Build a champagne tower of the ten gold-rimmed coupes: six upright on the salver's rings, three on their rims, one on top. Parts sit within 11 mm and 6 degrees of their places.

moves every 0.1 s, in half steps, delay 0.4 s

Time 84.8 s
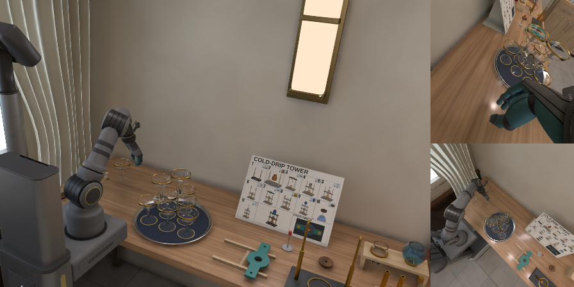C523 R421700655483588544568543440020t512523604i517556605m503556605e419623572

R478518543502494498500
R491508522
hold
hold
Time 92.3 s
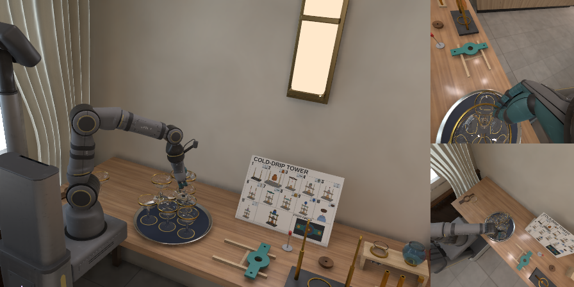C523 R486682573519581556506556417000t512533605i518545605m503545605e403608538

hold
hold
hold
R500498502
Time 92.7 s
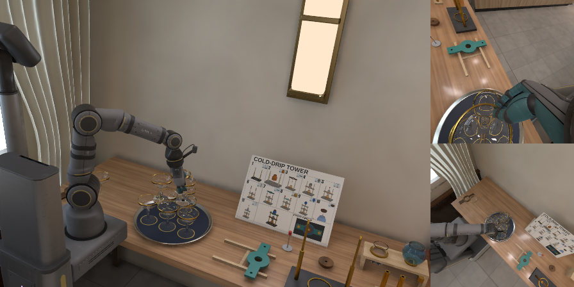C523 R485686573520581556505556417000t512533605i518545605m503545605e404608538

hold
Rm501495497
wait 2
R496506506
R491514512500500498500
R485526517
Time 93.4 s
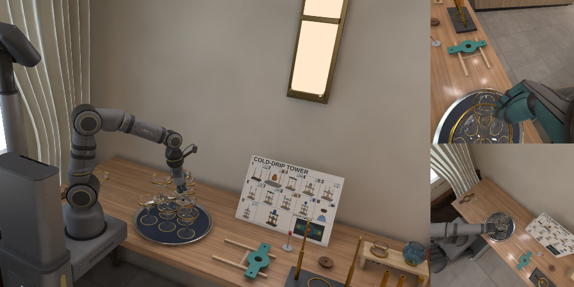C523 R485685573520581556505556417000t512533605i518545605m503545605e404608538

R485532515498500498500
R488530511
R496522506
R500512502
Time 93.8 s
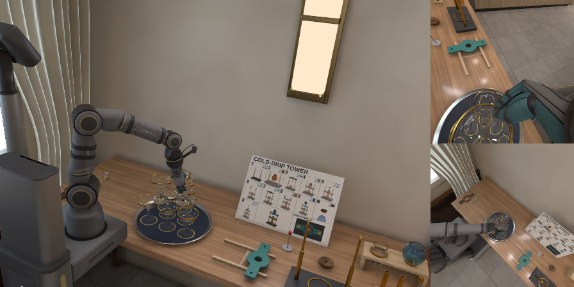C523 R485687574520581555505556417000t513533605i518545605m504545605e404608538

hold
hold
hold
R500500500t501508497i499496498m500496499
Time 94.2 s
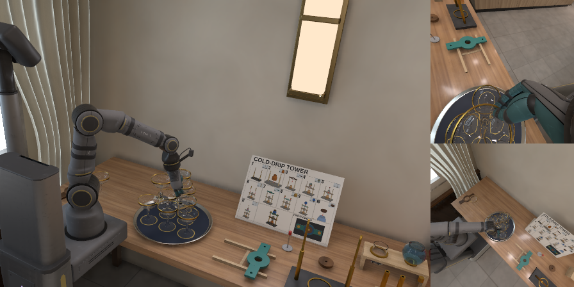C523 R483692576521581555506555416000t512533605i518545605m504545605e405608539

Rt500503499i500499499m500499499
R500500500500498500500t500499500i500501500m500501500
Rt500499500i500501500m500501500
Rt500498500i500502500m500502500
R502500502500498500500t500498500i500503500m500503500
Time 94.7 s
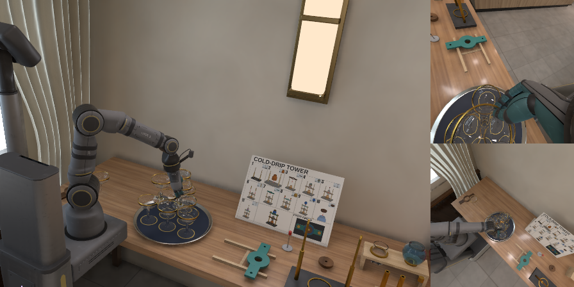C523 R483692576521581555506555416000t512533605i518545605m504545605e405608539

Rt500495500i500506500m500506500
R502498500500498500500t500492500i500508500m500508500
R502486498
R500474496
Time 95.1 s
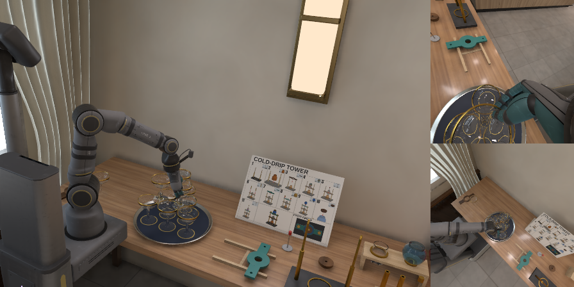C523 R482692575521581555507555417003t512531605i518547605m504547605e405608539

R498454494500498500500
R492442494
R467438514498490502500i500501500e452500500
R440444539496484502500
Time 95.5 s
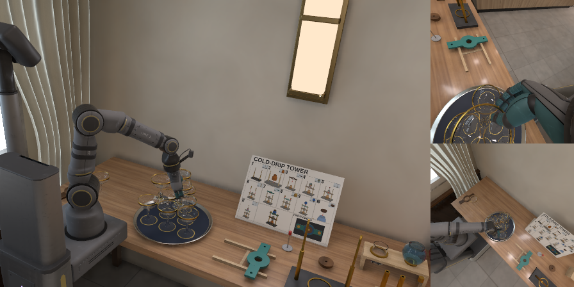C523 R483692575520581555508555417017t512524605i518554605m504554605e405608539

R415456562496476502500
R403466573494472500500
R397480577494468500500
R396492579494464502500
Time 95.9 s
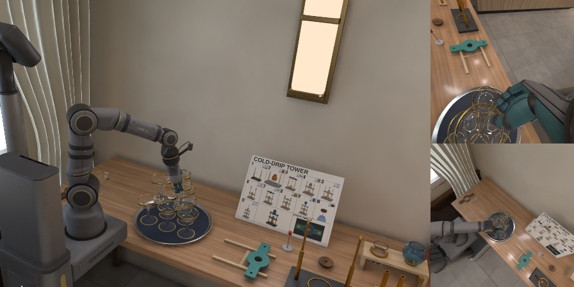C523 R481683575519581555509555417020t512523605i518555605m504556605e399608538

R396510579494462502500
R397522577494460502500
R399538573494460500500
R403548573494460500500
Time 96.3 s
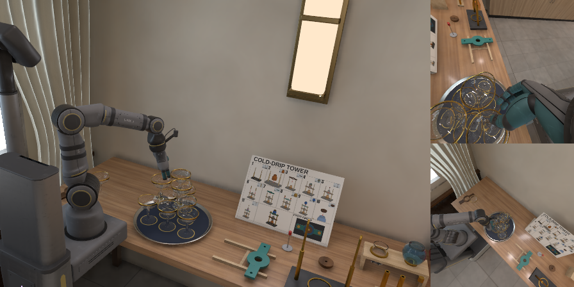C523 R464676586510583555522552417021t512522605i518556605m504556605e389609537

R405554572494460500500
R405558572492458500500
R405558570494458498500
R405558570494460498500
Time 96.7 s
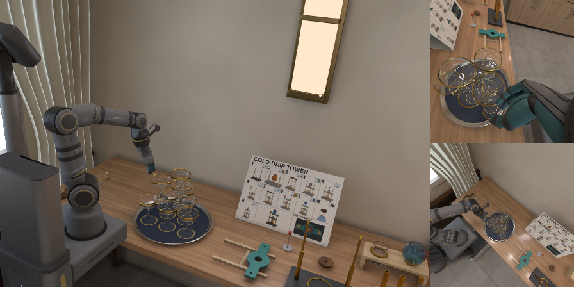C523 R445680600497585552541549423021t512522605i518556605m504556605e385610536

R405556570496462498500
R403556573496464498500
R403556573496464498500
R403554573496468498500e595540602
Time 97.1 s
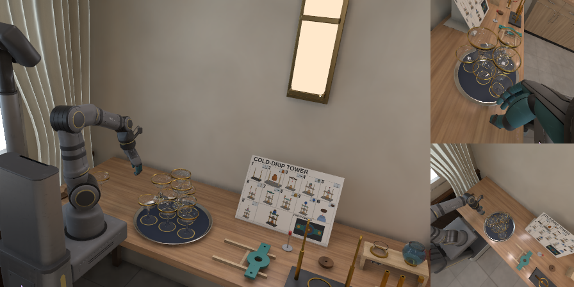C523 R428690612486588546559545433021t512522605i518556605m504556605e391609538

R409550566496472498500e565548603
R419544560498478498500e534548595
R438532545500484498500e513538569
R457520530500490500500
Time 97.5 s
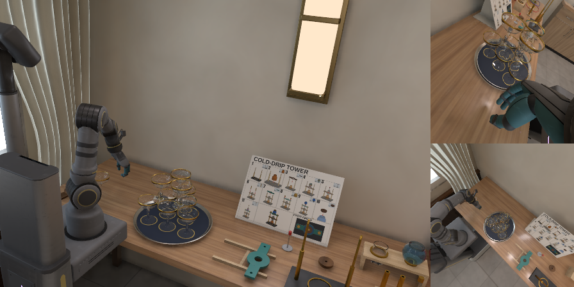C523 R410700624478589539574541447021t512522605i518556605m504556605e407610549

R479510515
hold
hold
hold
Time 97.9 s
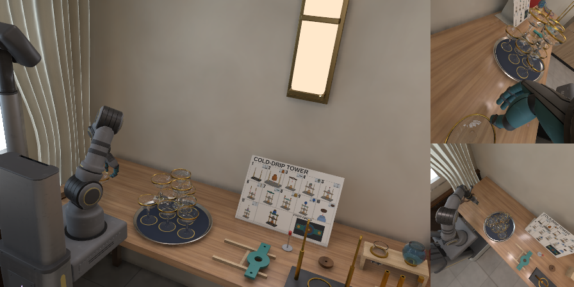C523 R395708635474591533582539457021t512522605i518556605m504556605e416618566

hold
hold
R504498500
hold
hold
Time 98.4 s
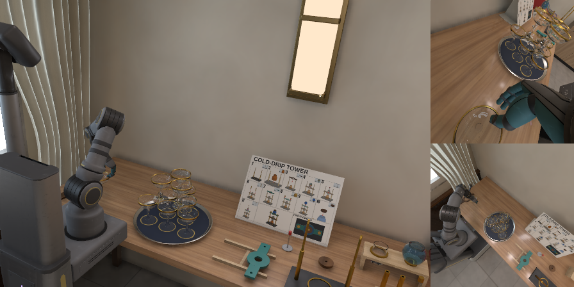C523 R392709636473591533582539459021t512522605i518556605m504556605e416620569

hold
R504510500
R504524500500498498500
R500542500
R496554502
R492550504
